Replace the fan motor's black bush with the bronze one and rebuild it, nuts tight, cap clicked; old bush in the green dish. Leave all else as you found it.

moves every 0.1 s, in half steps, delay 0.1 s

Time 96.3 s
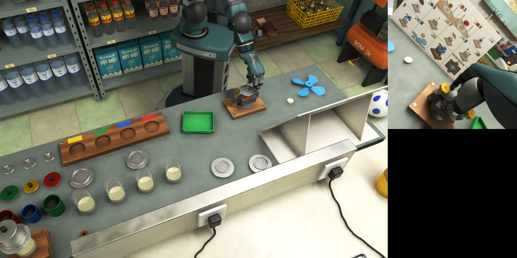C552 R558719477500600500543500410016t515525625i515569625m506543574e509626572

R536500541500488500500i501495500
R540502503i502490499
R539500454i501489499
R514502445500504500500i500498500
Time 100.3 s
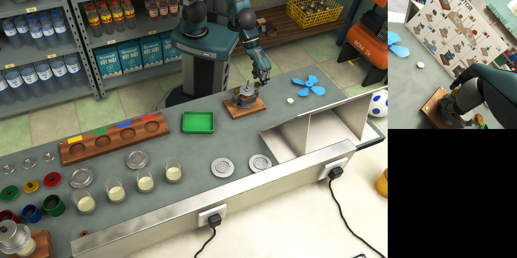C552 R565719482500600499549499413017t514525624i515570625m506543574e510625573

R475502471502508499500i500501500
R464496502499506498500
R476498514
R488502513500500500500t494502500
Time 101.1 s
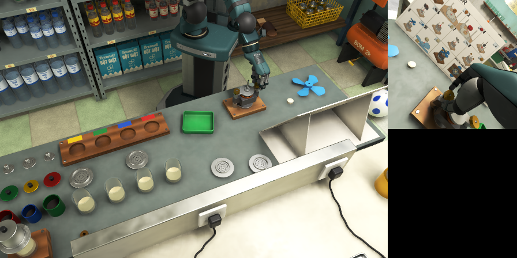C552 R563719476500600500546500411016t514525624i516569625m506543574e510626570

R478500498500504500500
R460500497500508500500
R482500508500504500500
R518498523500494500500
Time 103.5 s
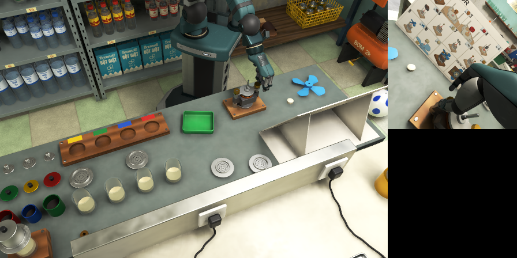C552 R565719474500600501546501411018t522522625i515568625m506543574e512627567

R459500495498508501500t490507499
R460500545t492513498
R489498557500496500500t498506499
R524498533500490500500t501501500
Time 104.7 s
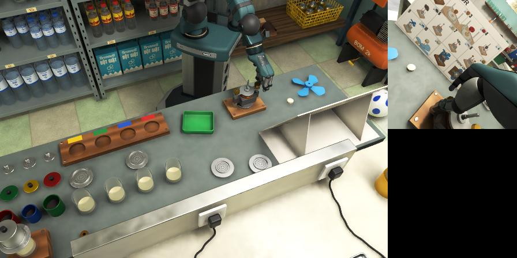C552 R565719474500600501545501411019t521522625i516568625m506543574e512627567

R459500495497508499500t492507498i500501500
R461500546t494513498
R489498557500496500500t499506499
R524498533501490502500t501501500
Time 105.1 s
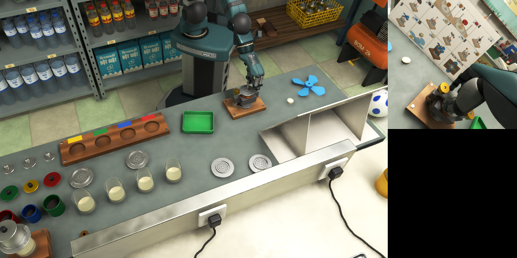C552 R557719477501600500542499409016t513525624i516569625m506543574e509626571

R541502526501488502500t502499501i500499500
R544502538500488500500
R543500504500492500500i502490499
R538500452i501491499
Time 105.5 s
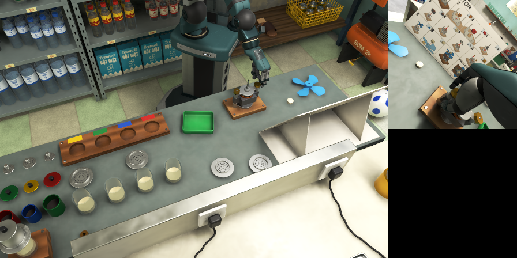C552 R564719483500600499549499413018t515525624i515572626m506543574e509625574

R512502445503504501500i500498500
R476500473500508500500i499501500
R466496501499506498500
R477500512
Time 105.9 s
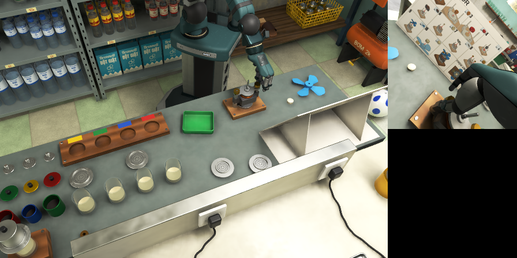C552 R565719475500600500546500411019t518522625i515568625m506543574e512627568

R490502513500500500500t497504499
hold
Rt500501500
hold
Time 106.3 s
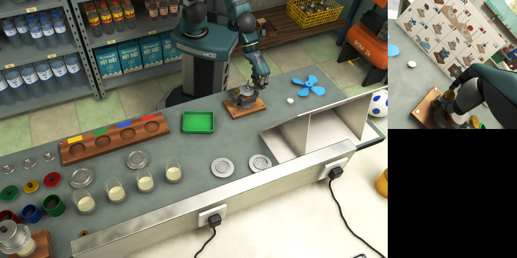C552 R563719476500600500546500411016t515525624i515568625m506543574e510626570

R497500499
R478500498500506500500t500499500
R460500497500510500500
R482498508500502500500
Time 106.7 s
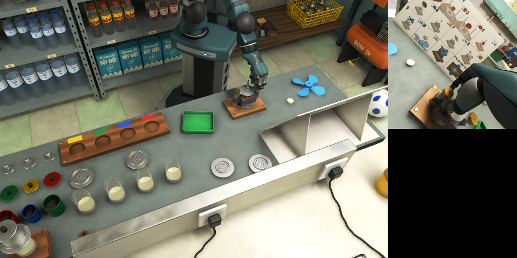C552 R560719476500600500543500410016t515525625i515568625m506543574e510626570

R518498523500494500500
R535500538500488500500
R535502542500488500500
R538502502i501491499
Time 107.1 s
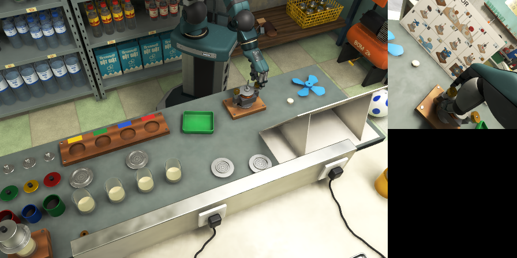C552 R563719481500600500548500412021t515524624i514576626m506543574e509625573

R538500452i501492499
R514502445502504499500i500498500
R475500471500508500500
R464494502i500501500
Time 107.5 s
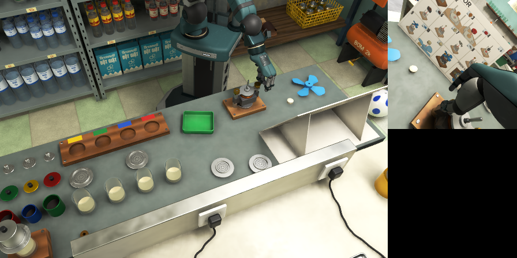C552 R567720474500600501547501412017t517524625i515568625m506543574e512627567

R475494513t496503499i500501500
R490496513500500500500
hold
hold
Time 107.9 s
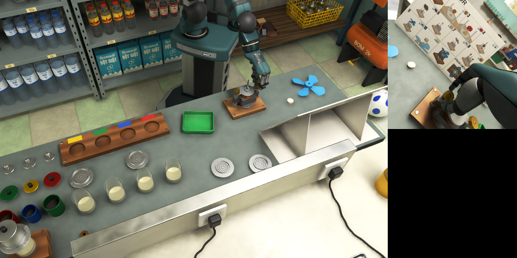C552 R563718476500600500546500411016t515525624i515569625m506543574e510626570

Rt500503500i500495500
R498502501t500504500
Ri500495500
Rt500503500
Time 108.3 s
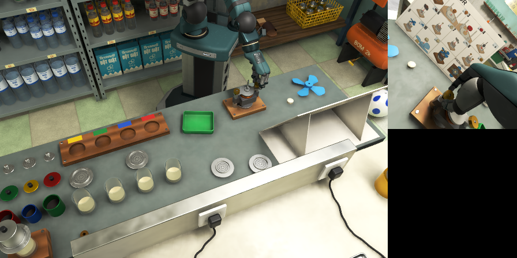C552 R563719476500600500546500411012t515528624i515565626m506543574e510626570

R500500500t500501500i500497499
Rt501506499i501492498m500500498
Rt501511497i502488496m500500497
Rt501512497i502487496m500500497
Rt501512496i502487496m500500497
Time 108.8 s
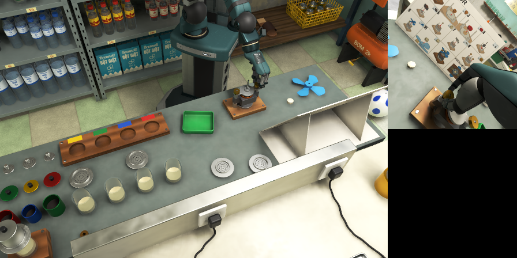C552 R563719476500600500546500411010t515528624i515564625m506543573e510626570

Rt501512497m500500497
Rm500500497
Rm500500497
hold
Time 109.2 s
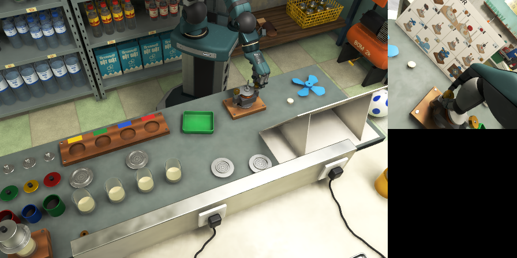C552 R563719476500600500546500411009t515529624i516563625m506544569e510626570

Rm500500497
hold
R500496500m500500497
hold
R500496500
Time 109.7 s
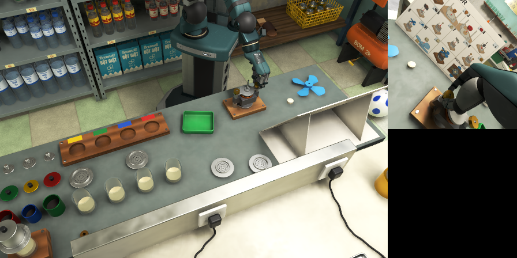C552 R563719476500600500546500411009t515529624i516563625m506544565e510626570

R500496500t502512497m500501499
R498496501
R498496501
R500496500
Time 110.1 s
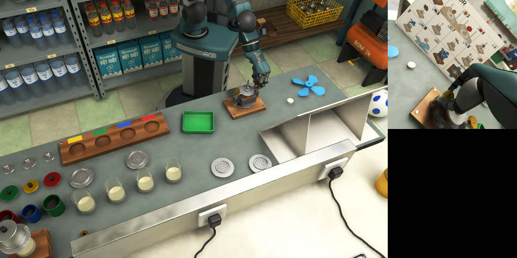C552 R563718476500600500546500411010t515529624i516563625m506544563e510626571

R500496500
hold
hold
R500486500
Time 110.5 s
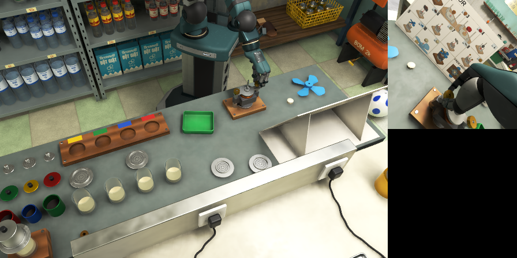C552 R563717476500600500546500411010t515529624i516563625m506545563e510626571

R502474506t502510497i501490497
R509482531500496500500t502509498i501491498
R517502556500490500500t501508498i500492498
R522532569500488500500t501507498
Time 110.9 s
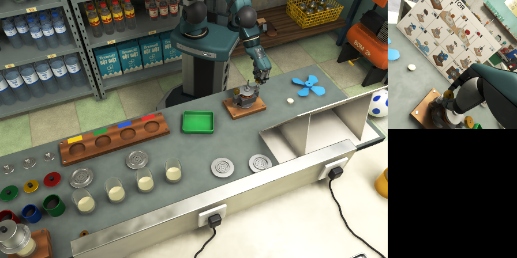C552 R563714477500600500546500411010t515529624i516563625m506545563e509625574

R523556571500486500500i501492498
R521574561500488500500i501493498
R516584550502490499500
R512586534502494499500t500506499
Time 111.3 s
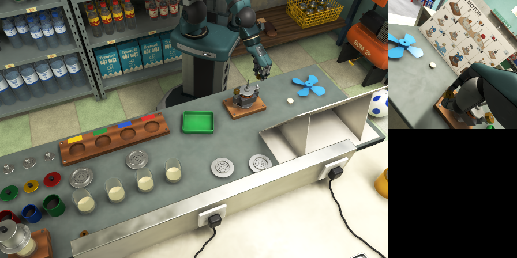C552 R567725493500600499555499416010t516529624i515563625m506545563e508625577

R508580518
R506560508500498500500
R503538503t500505499i500496499
R501518502t500502500i500499500
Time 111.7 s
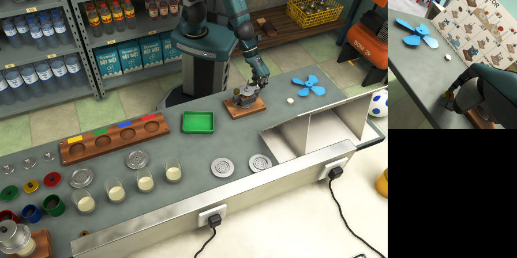C552 R569741497500600500557500418011t515528624i515563625m506545563e513626570

Rt500499500i500501500
R500500500t500497500i500503500
Rt500495500i500505500
Rt500495500i500507500m500500502
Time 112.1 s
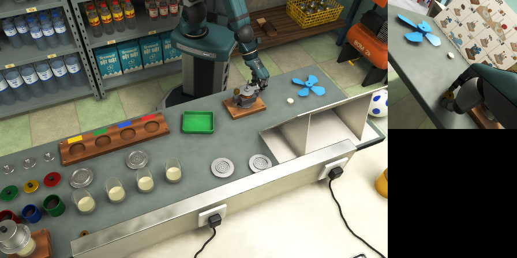C552 R569744498500600500558500418013t515527624i515565625m506545563e515627569

Rt500497500i500505500m500499507
Ri500502500m500499509
Rm500499507
Rm500500504
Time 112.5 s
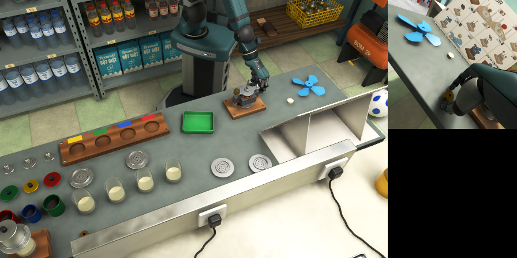C552 R569744497500600500558500418020t515522624i515571625m506543569e515627569

Rm500500502
hold
Rm500500501
R500496500
R500480500
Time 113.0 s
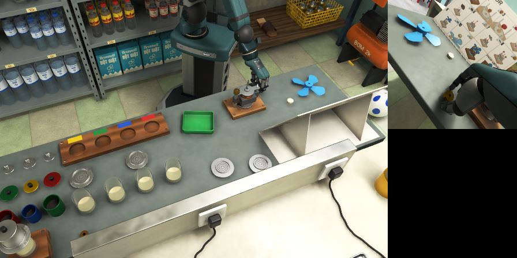C552 R569743497500600500558500418020t515522624i515571625m507543574e515627569

R500460500t500501500i500499500
R497432497500502500500t501509498i501491498m500500499
R492408490500504500500t500501500i500499500m500501500
R482400483500506500500t501512498i501489498m500500499
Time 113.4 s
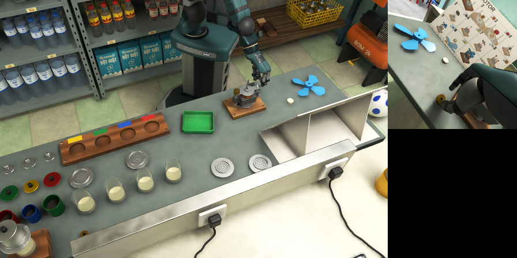C552 R569732497500600500557500418013t515527624i516567625m507543573e511625574

R474402474500508500500t500497501i500502501m500500501
R462412460501512502500t500497501
R453422448501516502500
R442438437500520500500i499502500
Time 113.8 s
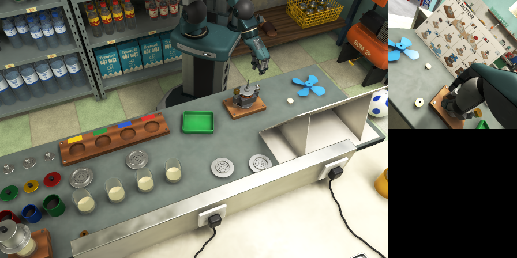C552 R562712490500600500550500414014t515526624i516567625m507543574e504624583

R432456431500522500500
R428482424500522500500
R428508424500522500500
R438542439500518500500
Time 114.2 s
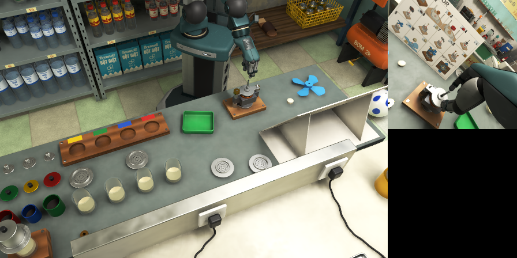C552 R549705476500600500536500407016t515525625i515568625m507543574e504624580

R454566456498512501500
R473566477
R488552492
R495528498
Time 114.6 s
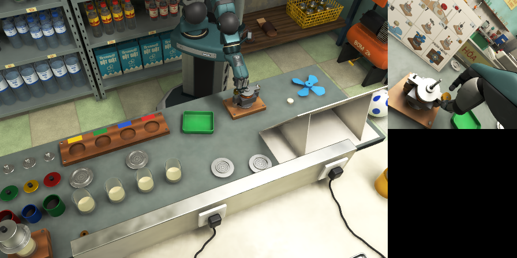C552 R542717468500600500529500404016t515525625i515568625m507543574e507625571

R496510500500500500500
R498502501
hold
R496500500
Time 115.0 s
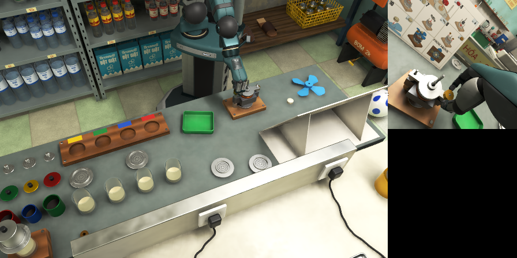C552 R542719468500600500529500404016t515525625i515568625m507543574e507626570

R475500502500506500500
R461500505500508500500
R487500512500502500500
R525500520500492500500
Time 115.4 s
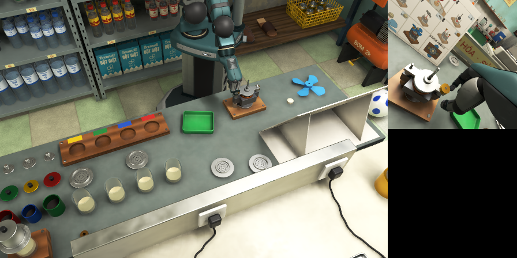C552 R537719469500600500525500403016t515525625i515568625m507543574e506626571

R543500530500488500500
R543500532500488500500
R537500491i502490499
R527500445i502490499
